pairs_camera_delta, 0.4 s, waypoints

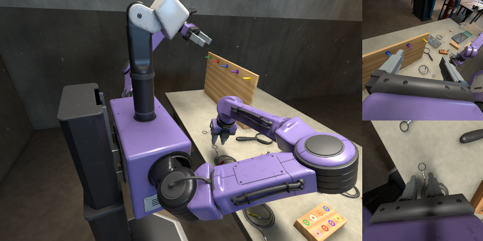R 162 89 804, -5 65 76, 100 1 6, 30. L 121 -392 917, 79 61 -8, -42 44 -79, 94. Base. Camera 549, 4 -85 -52

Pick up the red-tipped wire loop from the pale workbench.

R: position x=-1 y=+38 z=+30 rotation rx=-0.1 ry=-2.5 rz=-1.3 | L: position x=+0 y=+0 z=+0 | base forward=+0 left=+0 turn_left=+0.0
